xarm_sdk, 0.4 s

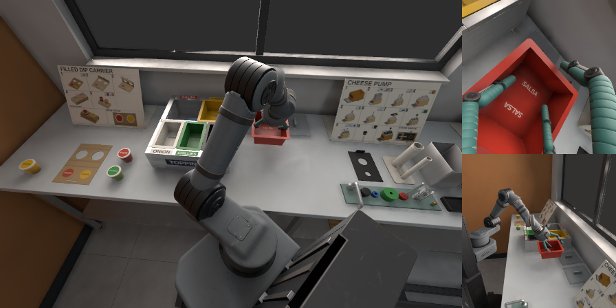R 379 -468 133, 42 -45 -79, 53 -59 61, 117. Base. Head -42 52. Camera -4 118 741, 46 -41 -79, -67 -74 0
arm.set_servo_cartesian([378.6, -467.6, 133.0, 142.5, -0.6, 42.1])
arm.set_gripper_position(777)
base.move(0.0, 0.0, 0.0)
head.move(-42.0, 51.8)

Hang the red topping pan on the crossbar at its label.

arm.set_servo_cartesian([460.3, -424.2, 168.2, 142.9, -0.5, 42.6])
arm.set_gripper_position(791)
base.move(-0.2, -0.2, 0.0)
head.move(-42.2, 51.8)
